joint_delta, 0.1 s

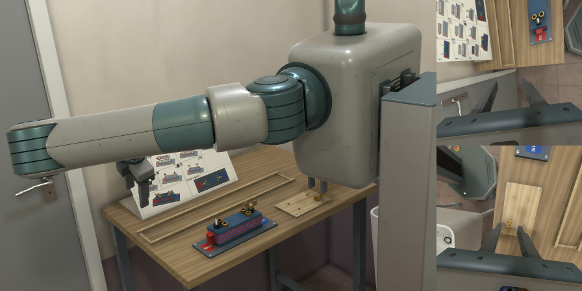R joints 61 70 -102 125 -123 65 -15, 384 -374 62, 0 0 -100, 98 -19 0, 46. L joints 88 52 -106 122 -123 56 -20, 602 204 230, 41 -23 -88, -88 13 -45, 66. Torso joints 895. Base. Camera -473 940 864, 66 -66 -37, -73 -68 -9

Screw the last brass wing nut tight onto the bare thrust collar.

R497498499495498496499483 B500500500
